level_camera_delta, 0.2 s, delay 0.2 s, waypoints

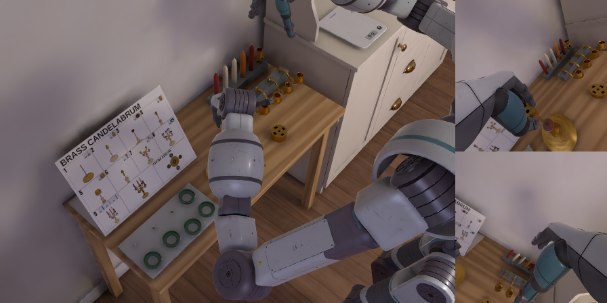R 126 1016 1264, 0 100 0, -75 0 67, 119, tips 21 -14 152, 30 130 154, 6 130 155. L -10 1255 1062, 1 100 0, 44 -1 -90, 23, tips 22 -37 153, 30 -81 154, 6 -80 154. Base. Camera 1485, 0 79 61, 100 1 0

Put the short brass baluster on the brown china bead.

R500500500t500500500 L501505500500500499486t501488497i499507498m500504499 B500500500
